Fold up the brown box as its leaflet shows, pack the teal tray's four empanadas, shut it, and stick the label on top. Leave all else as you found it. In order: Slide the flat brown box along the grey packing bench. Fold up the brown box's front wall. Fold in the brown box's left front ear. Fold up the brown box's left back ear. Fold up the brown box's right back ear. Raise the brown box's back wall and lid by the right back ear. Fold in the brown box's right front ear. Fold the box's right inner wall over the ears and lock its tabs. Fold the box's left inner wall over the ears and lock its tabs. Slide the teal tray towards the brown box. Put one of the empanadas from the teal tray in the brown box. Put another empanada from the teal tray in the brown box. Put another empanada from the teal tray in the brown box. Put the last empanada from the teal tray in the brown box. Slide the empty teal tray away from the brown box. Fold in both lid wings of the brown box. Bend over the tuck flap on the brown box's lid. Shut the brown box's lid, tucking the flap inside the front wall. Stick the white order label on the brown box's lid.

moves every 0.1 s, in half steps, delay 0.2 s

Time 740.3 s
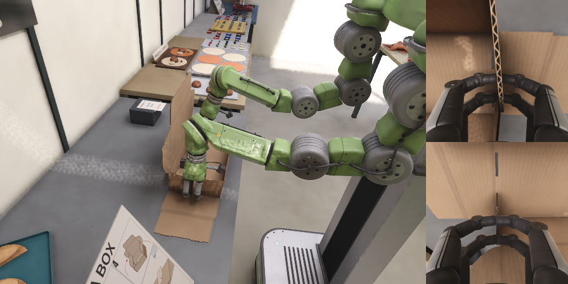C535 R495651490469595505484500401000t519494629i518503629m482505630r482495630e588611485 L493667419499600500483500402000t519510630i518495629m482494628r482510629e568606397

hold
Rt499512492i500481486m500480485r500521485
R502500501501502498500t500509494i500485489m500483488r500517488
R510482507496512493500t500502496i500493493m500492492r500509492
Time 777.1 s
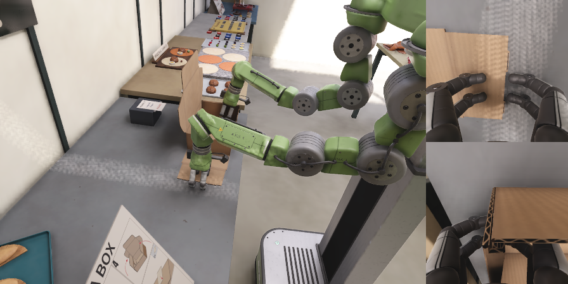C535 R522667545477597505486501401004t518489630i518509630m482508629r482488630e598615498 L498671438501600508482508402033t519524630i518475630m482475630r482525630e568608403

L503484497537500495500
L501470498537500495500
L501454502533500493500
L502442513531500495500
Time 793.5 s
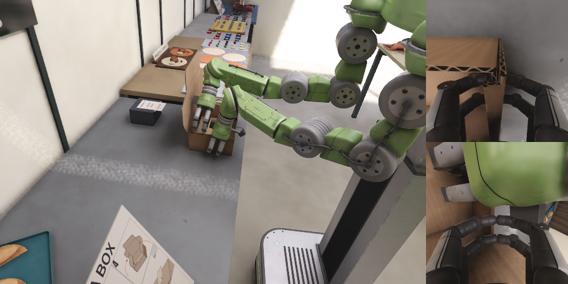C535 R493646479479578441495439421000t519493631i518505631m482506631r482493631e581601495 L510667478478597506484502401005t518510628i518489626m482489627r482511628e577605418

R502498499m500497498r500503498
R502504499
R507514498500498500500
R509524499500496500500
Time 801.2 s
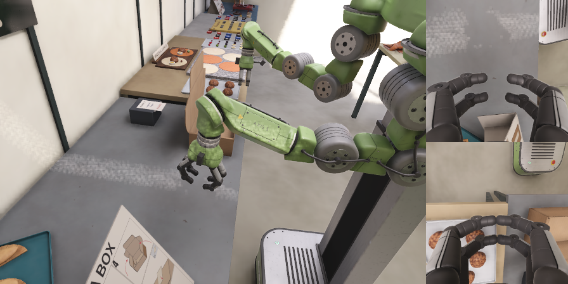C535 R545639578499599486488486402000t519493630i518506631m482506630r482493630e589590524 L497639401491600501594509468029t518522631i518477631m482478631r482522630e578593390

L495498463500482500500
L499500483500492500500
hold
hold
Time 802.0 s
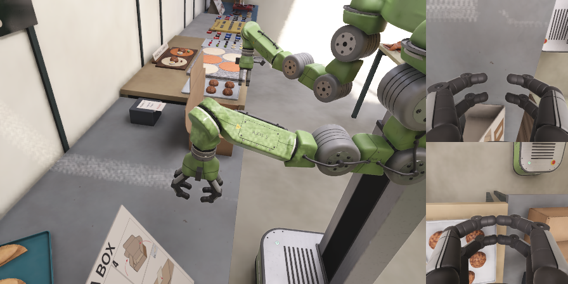C535 R545639578499599486488486402000t519493630i518506631m482506630r482493630e589590524 L495639389491600501599509489029t518522631i518477631m482478631r482522630e576592386

hold
hold
R502492499 L501496498
R502480499e498482499 L501482498e498488501
R501464498e498468499 L502464499e498472501
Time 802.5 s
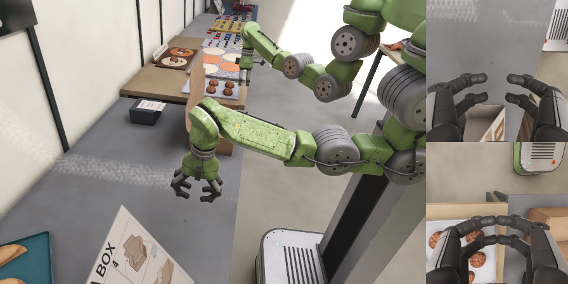C535 R545639578499599486488486402000t519493630i518506631m482506630r482493630e589590524 L495639390491600501599509489029t518522631i518477631m482478631r482522630e576592387

R501452496e498456501 L502452499e498458501
R503448497m500499499e498452501 L502450499e498454501
R503448497r500501499e498452501 L502450499e498452501
R501452498e498454501 L503454497e498454499
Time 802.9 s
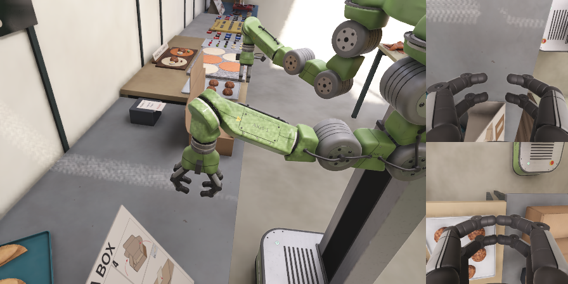C535 R545634578499599487488487402000t519493630i518506631m482506630r482493630e589585524 L495634390491600501599509489029t518522631i518477631m482478631r482522630e576587387

R501460498m500498499e498458499 L503460497e498458499
R501470498r500502499e500468500 L501472498e500464500
R503486497
hold
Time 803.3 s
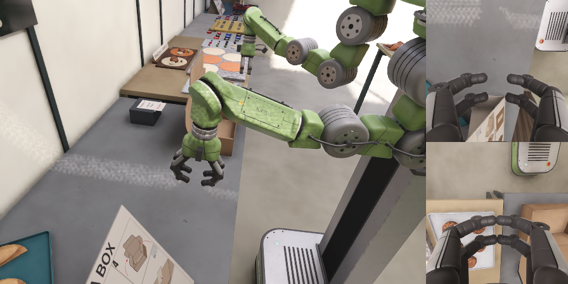C535 R545623578499599487488486402000t519493630i518506631m482506630r482493630e589575524 L495623389491600501599509489029t518522631i518477631m482478631r482522630e576577387

hold
hold
hold
B502500499
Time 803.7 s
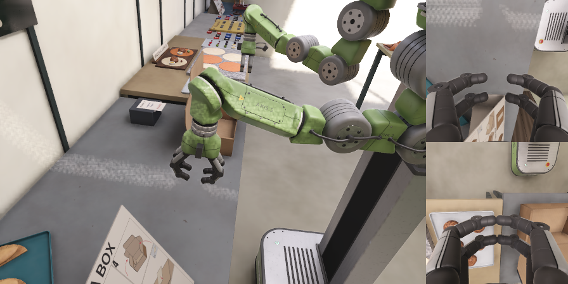C535 R545622578499599486488486402000t519493630i518506631m482506630r482493630e590573524 L495622390491600501599509489029t518522631i518477631m482478631r482522630e576575387

B508502494
B518505487
B530508479
Rm500497499 B540511472
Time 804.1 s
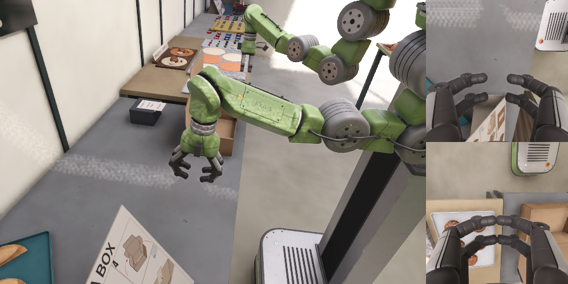C535 R546621579498599486487486402000t519493630i518506631m482506630r482493630e589573524 L493621391491600501599509488029t518522631i518477631m482478631r482522630e574575387

B548513466
Rr500503499 B553514463
B555514462
Rm500498499 B553513463
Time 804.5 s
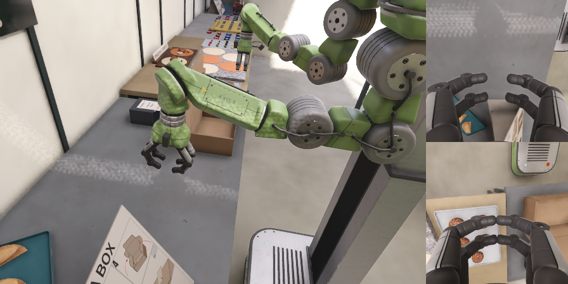C535 R540622583498599487479486403000t519493630i518506631m482506630r482493630e580573525 L472622400491600502597509480029t518522631i518477631m482478631r482522630e556575389

B549512465
Rr500502499 B542511469
B533509476
L506496497 B522506484
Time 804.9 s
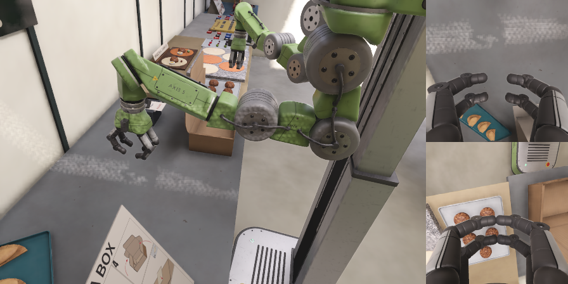C535 R534622588497599487470487405000t519493630i518506631m482506630r482493630e568573527 L449622412492600503595509471029t518522631i518477631m482478631r482522630e529575394

B511503492
hold
hold
hold
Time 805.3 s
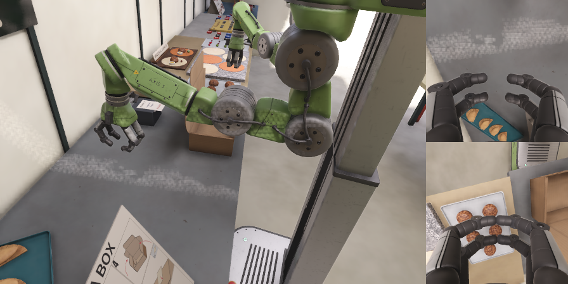C535 R532622591496599487465486407000t519493630i518506631m482506630r482493630e563573528 L438622420492600503594509466029t518522631i518477631m482478631r482522630e517575398

hold
hold
hold
hold
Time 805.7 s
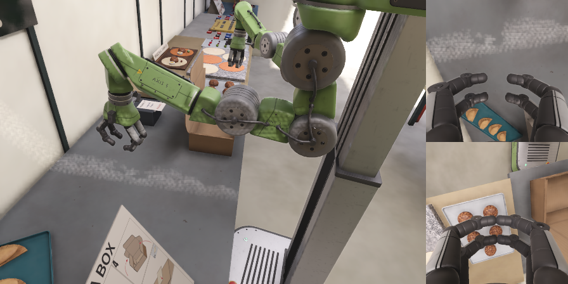C535 R533621591495599487466486407000t519493630i518506631m482506630r482493630e563573528 L440621420491600503593509466029t518522631i518477631m482478631r482522630e517575398

hold
hold
hold
Re498498502 L485514475500488498500e484514497
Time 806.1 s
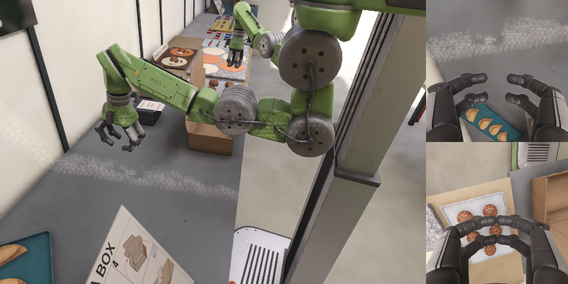C535 R532622591496599487466486407000t519493630i518506631m482506630r482493630e563573528 L439621420492600503594509466029t518522631i518477631m482478631r482522630e517575398

L469530450500474498500i500501500
L458540431500466496500
L456540427500464496500t500499500m500501500
L456542427500462496500r500499500
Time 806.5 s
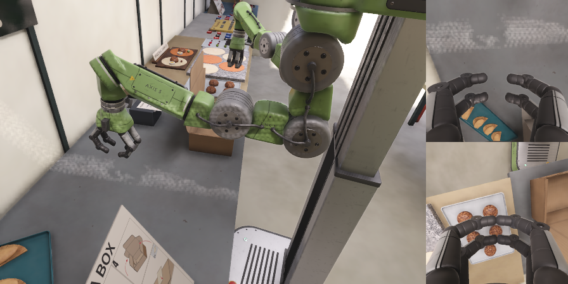C535 R533622591496599487466486407000t519493630i518506631m482506630r482493630e563573528 L436624415492600503596508474029t518522631i518477631m482478631r482522630e514577397

L456542427500462498500r500500501
L456542427500462498500t500498499i500504499m500503499r500496499
L456542425500462498500t500499500i500501500m500501500r500499500
L454542427500462498500t500498499i500504499m500504499r500496499
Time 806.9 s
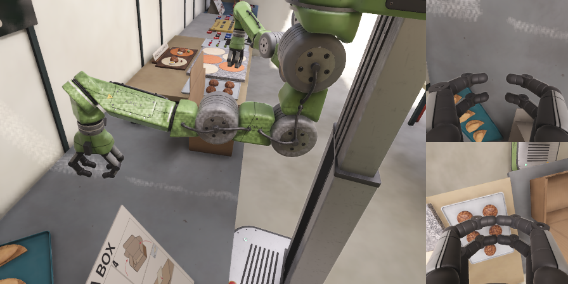C535 R532622591496599487466486407000t519493630i518506631m482506630r482493630e563573528 L426634399496600501600504503028t518522631i518478631m482479630r482522631e506578393

L454544427498462498500t500501500i500500501m500500501r500500501
L452546423498462498500t501500500
L451548421500464498500t500499501i500500501m500499501r500500501
Rm500499499 L451550421500474500500
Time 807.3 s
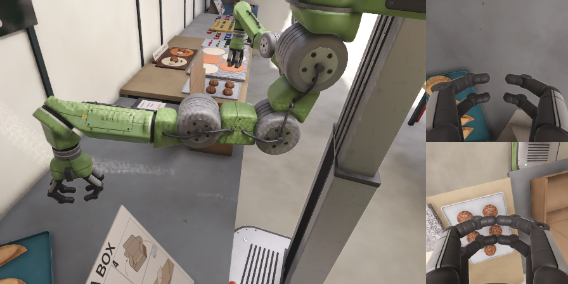C535 R532622591496599487466486407000t519493630i518506631m482506630r482493630e563573528 L417642386498600500597501526023t518520630i518481630m482481630r482519630e496577388

L452552425500484500500t499500500m500501499r500499499
L460546438498492502500t500499500m500501500r500499500
Rm500498499 L467536452
L482520473
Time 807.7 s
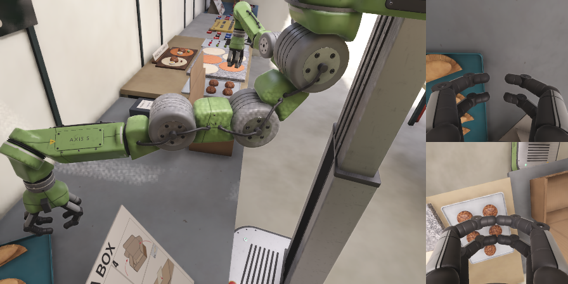C535 R532622591496599487466486407000t519493630i518506631m482507630r482493630e563573528 L406654369501600501589499545023t518520631i518481631m482481631r482519631e482574380

L495506490
L502500500500500502500
hold
hold
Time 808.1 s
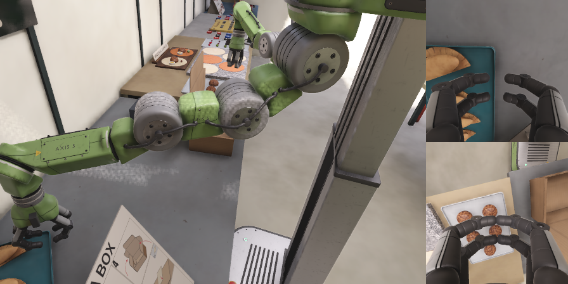C535 R532622591496599487466486407000t519493630i518506631m482507630r482493630e563573528 L402658364500600500589500546022t518519631i518481631m482481631r482519631e475572376

hold
hold
L504498500
hold
hold
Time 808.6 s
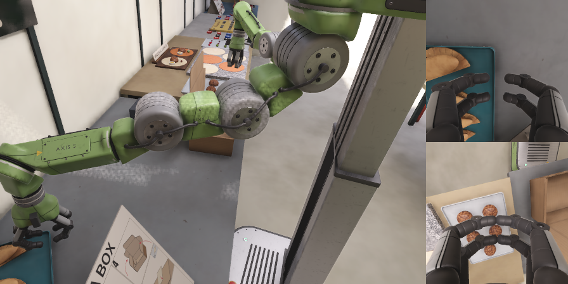C535 R532622591496599487466486407000t519493630i518506631m482506630r482493630e563573528 L402658364500600500589500546022t518519631i518481631m482481631r482519631e475572377

hold
Rm500497499
hold
L500508498498500506500i500501500
L496528494491498517500
L498542494489498523500t500499499i500502499m500502499r500498499
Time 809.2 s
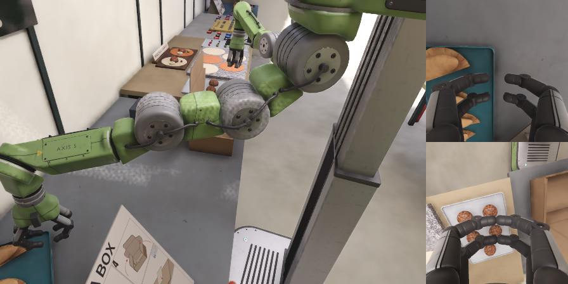C535 R532622591496599487466486407000t519493630i518506631m482506630r482493630e563573528 L402658364500600500589500546022t518519631i518481631m482481631r482519631e476572377

L498544496489500519500t500495497i500508496m500509496r500491496
L498538496493500514500t500500499i500501499m500501499r500498499
L500532498t500495498i500508496m500508496r500492496
L502520498498500504500t500500502i500499502m500498502r500502502
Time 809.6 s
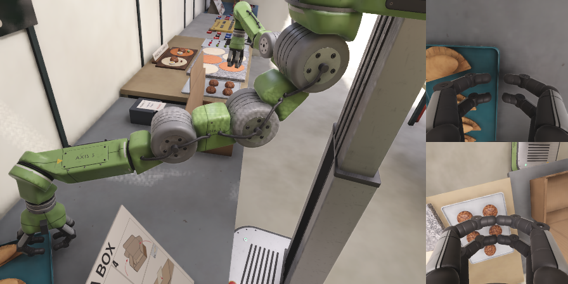C535 R532622591496599487466486407000t519493630i518506631m482506630r482493630e563573528 L401665363488599493588514546018t518517630i518483630m482483630r482517630e482582379

Lt500498500i500504499m500504499r500496499
L504502500t500501502i500497503m500497503r500504503
hold
Lt500496501i500503502m500503502r500497502
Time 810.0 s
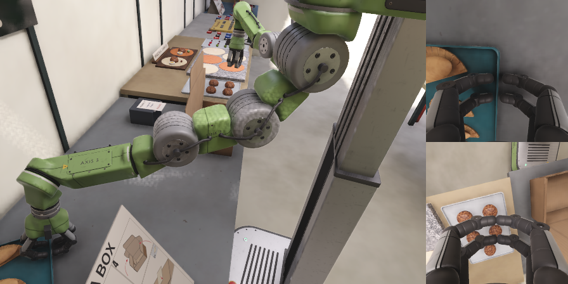C535 R532622591496599487466486407000t519493630i518506631m482506630r482493630e563573528 L401670363484598491587518545011t518515630i518487629m482487629r482512629e483584379

Lt500495500
Lt500494500i500505500m500505500
Rm500498499 Lt500496500i500506500m500505500r500494500
Lt500496500i500505500m500505500r500494500
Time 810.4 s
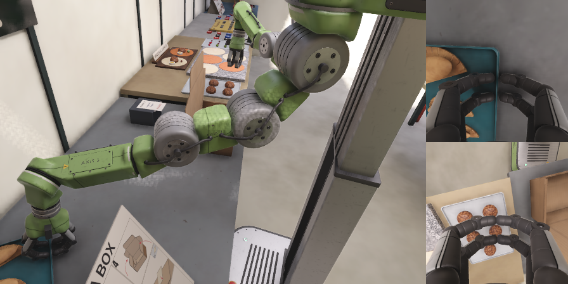C535 R532622591496599487466486407000t519493630i518506631m482506630r482493630e563573528 L401670363484598491587518545006t518511631i518489631m482489631r482511631e484585379

Lt500497500i500505500m500501500
Lt500498498i500505497m500505497r500495497
Lt500493494i500514490m500514490r500486490
Lt500488490i500522482m500522483r500478482
Lt500486489i500524480m500524481r500476480
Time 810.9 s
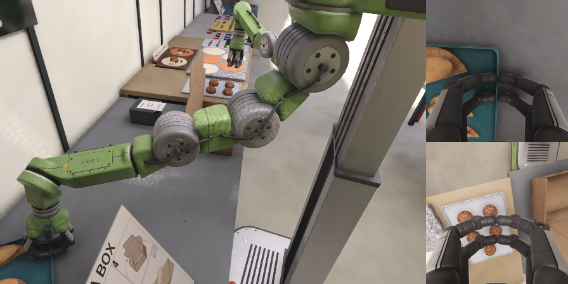C535 R532622591496599487466486407000t519493630i518506631m482506630r482493630e563573528 L401669363484598491587518546000t518508631i518492632m482491632r482507632e484585379

Lt500487490i500523481m500523482
Lr500477481
Li500523482
L502496498500500502500
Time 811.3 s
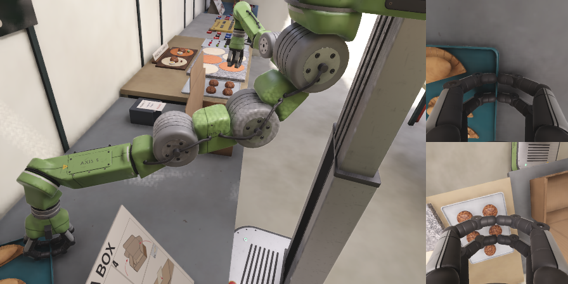C535 R532622591496599487466486407000t519493630i518506631m482506630r482493630e563573528 L401670363485599492587517546000t518507629i518493630m482492630r482507631e483584379

hold
hold
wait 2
L500494498
hold
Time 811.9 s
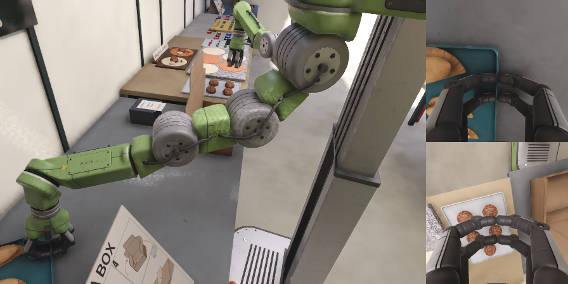C535 R532622591496599487466486407000t519493630i518506631m482506630r482493630e563573528 L401670363485599492587517546000t518507629i518493630m482492630r482507631e483584379

hold
L515494513500506502500
L530494528500512502500
L546496543500516502500
L549494549500520502500
L553496553500520500500
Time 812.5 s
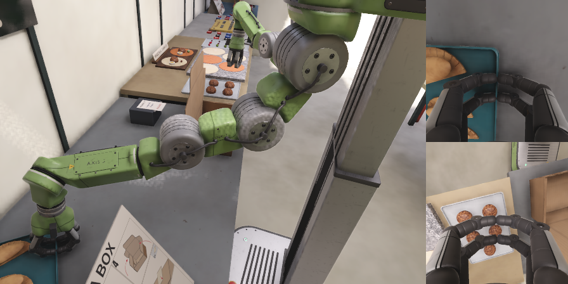C535 R532621591496599487466487407000t519493630i518506631m482506630r482493630e563573528 L405670366485599493590516541000t518507630i518493630m482493630r482507631e487587380

L551496551500520500500
L549498551500520500500
L549498551500520500500
L551496553500520500500
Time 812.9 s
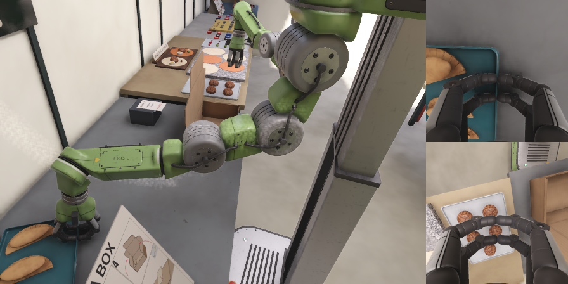C535 R532622591496599487466486407000t519493630i518506631m482506630r482493630e563573528 L415670377485599496595516528000t518507630i518493630m482493630r482507631e499593385

L551496551500520500500
L551496551500520500500
L549498551500518500500
L549498551500518500500
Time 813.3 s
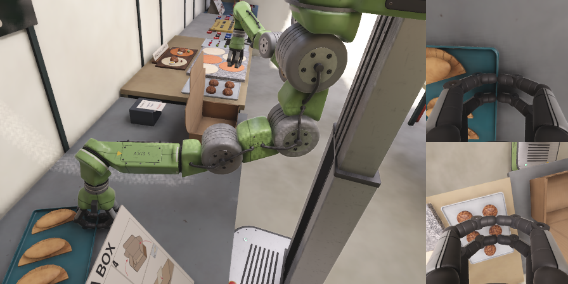C535 R532622591496599487466486407000t519493630i518506631m482506630r482493630e563573528 L425670388485599498598515515000t518507629i518493630m482493630r482507631e510597389

L549496551500520500500
L551496551500520500500
L551498549500520500500
L551498549500520500500
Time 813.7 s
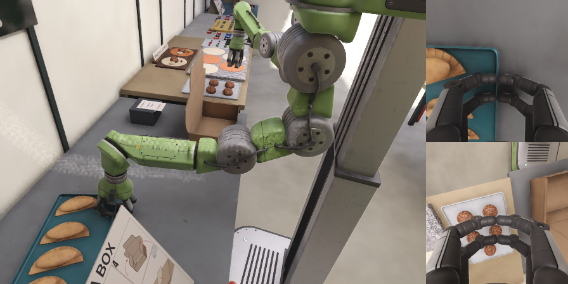C535 R532622591496599487466486407000t519493630i518506631m482506630r482493630e563573528 L435670398486599500599514502000t518507629i518493630m482493630r482507631e519599391

L549496551500520498500
L549496551500520498500t500488491m500522483r500476480
L547496551500520500500
L545498545500520500500
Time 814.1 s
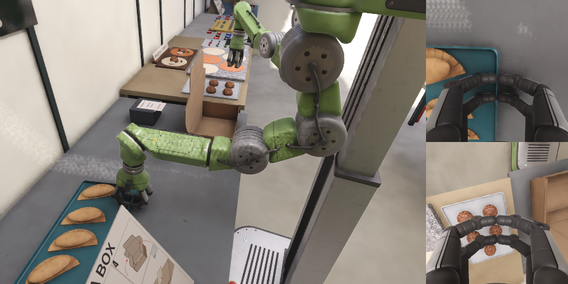C535 R532622591496599487466486407000t519493630i518506631m482506630r482493630e563573528 L445670409488599501599513489000t518507630i518493630m482493630r482507631e528600393

L536496536500516500500
L523498521502510500500
L508496506
hold
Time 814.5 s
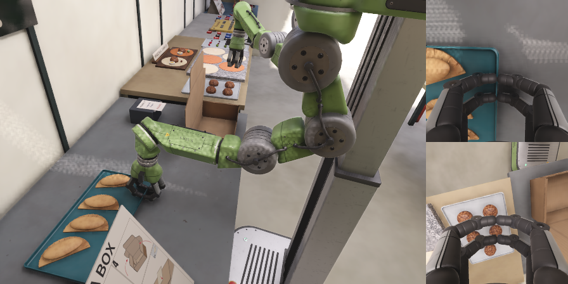C535 R532622591496599487466486407000t519493630i518506631m482506630r482493630e563573528 L453670418488599502597512477000t518507630i518493630m482493630r482507631e534600394

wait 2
Lt500490493i500518487m500517488r500481485
Rm500499499 Lt500497498i500507496m500507497r500493496
Lt500501500i500500501m500500501r500500501
Lt500501500i500499500m500499500r500501500
Rm500498499 Lt500502499i500498499m500498499r500501499
Lt500502499i500498499m500498499r500502499
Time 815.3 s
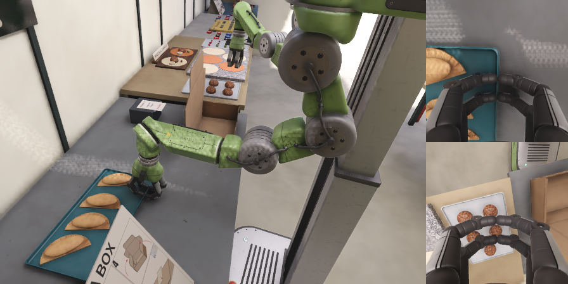C535 R532622591496599487466486407000t519493630i518506631m482506630r482493630e563573528 L454670418488599503597512477000t518508630i518493631m482493631r482508631e534600394

Lt500506500i500494499m500494499r500506499
Lt500511501i500489500m500489500r500512500
Lt500515501i500484500m500484500r500515500
Lt500517500i500482500m500482500r500518500
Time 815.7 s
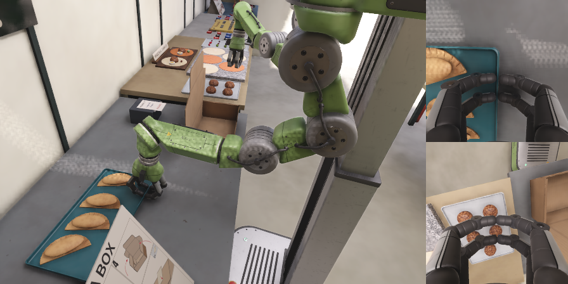C535 R532622591496599487466486407000t519493630i518506631m482507630r482493630e563573528 L454669418488599503596512477005t518511630i518490631m482490630r482511631e535600394

Lt500516505i500481507m500481507r500518506
Lt500514509i500485509m500485510r500515509
Li500490508
Lm500496504r500509506
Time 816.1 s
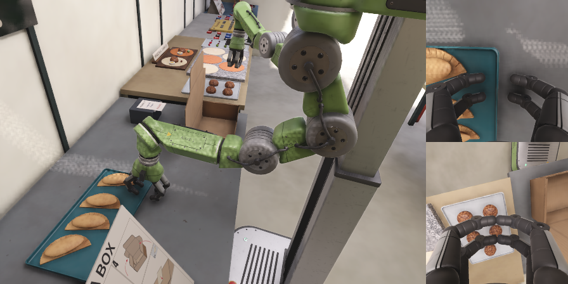C535 R532622591496599487466486407000t519493630i518506631m482507630r482493630e563573528 L454669418488599503596512476043t518530631i518471632m482471632r482529632e535600394

Lt501506503r500509505
Lr500510504
Rm500497499 Lt501504500r500511504
Lt500503498r500512503
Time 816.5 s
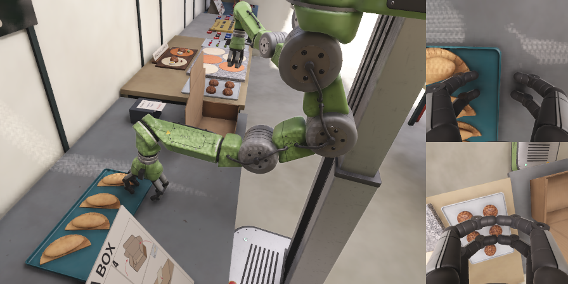C535 R533622591496599487466486407000t519493630i518506631m482507630r482493630e563573528 L453668418488599503596513476058t518535638i518461640m482461640r482533638e534600394

Lt500502498r500513503
Lt500501499r500515503
L508510496t500501502r500516503
L506488496500502496500t500501503r500517503
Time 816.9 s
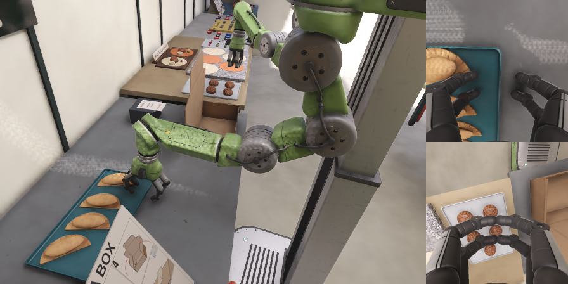C535 R533622591496599487466486407000t519493630i518506631m482506630r482493630e563573528 L453668418488599503596512476061t519538637i518461640m482461640r482533639e534599394

L502464496498506492500r500518503
L492456496498518494500r500511501
L485464491498532498500r500495499
L475474488498538498500r500490498
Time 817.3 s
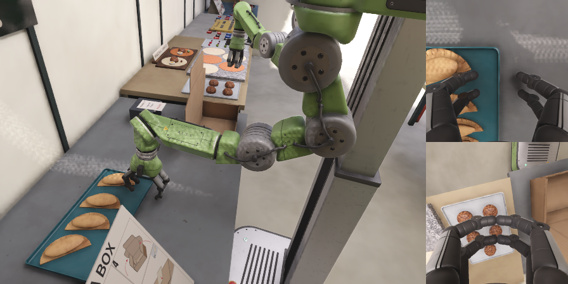C535 R532622591496599487466486407000t519493630i518506631m482506630r482493630e563573528 L453665418491600502596509474062t519539639i518461640m482461640r482547642e533598394

L465478486498538498500r500490498
L463484486498538500500
L467490488498538500500
L471492488498538498500
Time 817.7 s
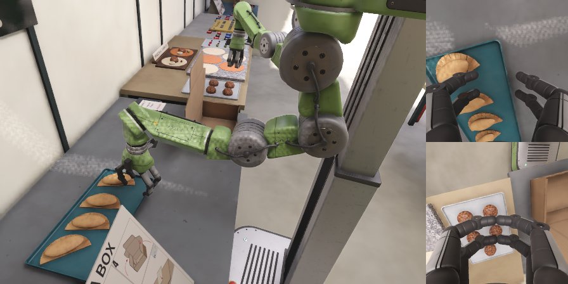C535 R533622591496599487466486407000t519493630i518506631m482506630r482493630e563573528 L447658416494600502586507449062t519539640i518461640m482461640r482541640e527596395

Rm500498499 L473492488498538498500r500499500
L473492488498538500500
L471490488498538500500
L471492488498538500500
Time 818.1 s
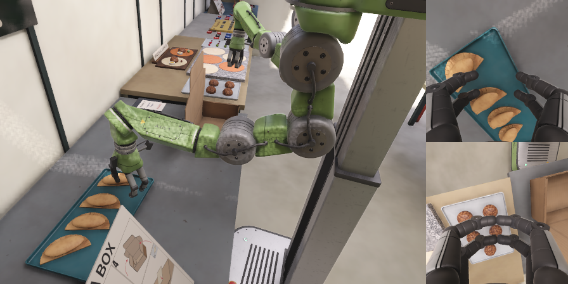C535 R532622591496599487466486407000t519493630i518506631m482506630r482493630e563573528 L441657414496600503568505427062t519539640i518461640m482461640r482540640e520595396

L471492488498538500500
L471492488498538498500
L471490488498538498500
L471490488498538500500
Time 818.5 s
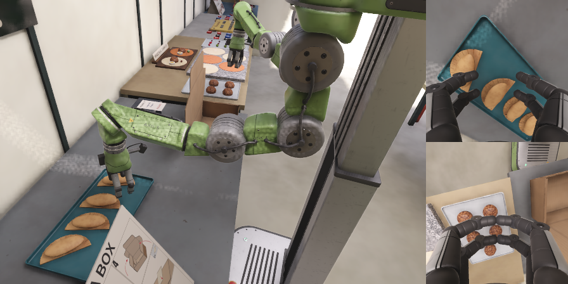C535 R532622591496599487466486407000t519493630i518506631m482506630r482493630e563573528 L435655412497600502549504413062t519539640i518461640m482461640r482539640e513594396

L473492488498538500500
L473492490498538500500
L473492490498538500500
L473492488498538500500
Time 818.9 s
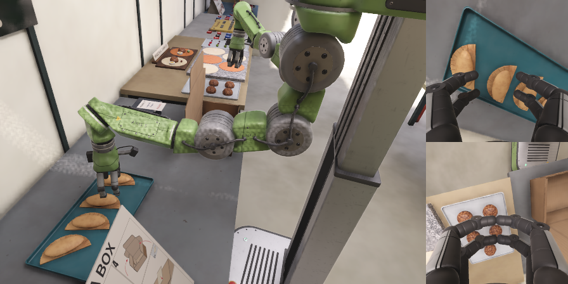C535 R532622591496599487466486407000t519493630i518506631m482506630r482493630e563573528 L428654410499600501520502402062t519539640i518461640m482461640r482539640e506592396

L473490488498536500500
L483492491498522500500
L494496496500508500500
hold
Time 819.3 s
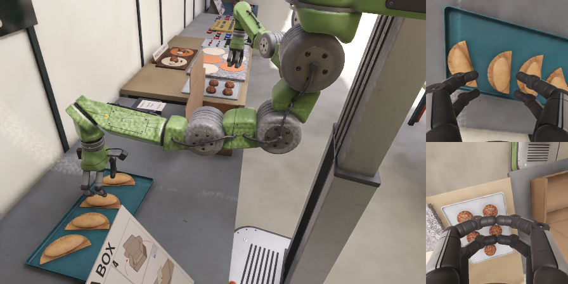C535 R532622591496599487466486407000t519493630i518506631m482506630r482493630e563573528 L423652408500600500497500400062t519539640i518461640m482461640r482539640e500590396

hold
hold
hold
L502502498
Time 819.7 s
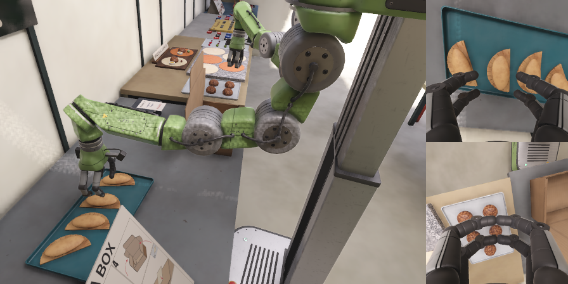C535 R532622591496599487466486407000t519493630i518506631m482506630r482493630e563573528 L422652408500600500493500400062t519539640i518461640m482461640r482539640e499589396

L502504498
hold
hold
hold
L500518496500496500500
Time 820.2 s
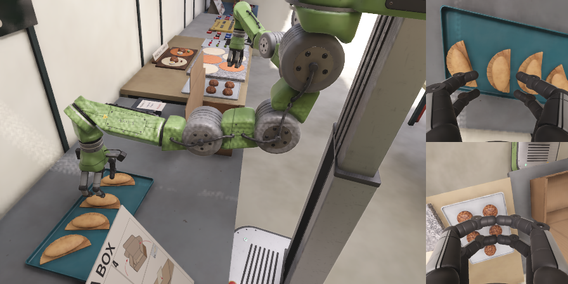C535 R532622591496599487466486407000t519493630i518506631m482506630r482493630e563573528 L422652408500600500493500400062t519539640i518461640m482461640r482539640e499590396

L500536492500494500500
L499548490500492500500
L496546492500492500500
L500544494
L502538496
